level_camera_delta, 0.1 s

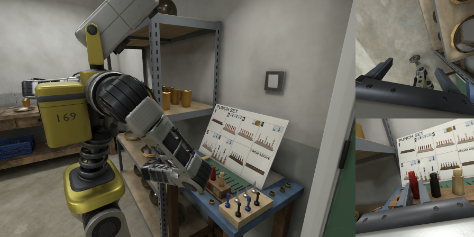R 35 410 793, 79 -7 62, 62 0 -79, 20. L -454 338 1020, 0 100 0, 100 0 -8, 110. Base. Camera 482, 0 28 96, 100 2 0

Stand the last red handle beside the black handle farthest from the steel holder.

R500512500500500500480 B500500500
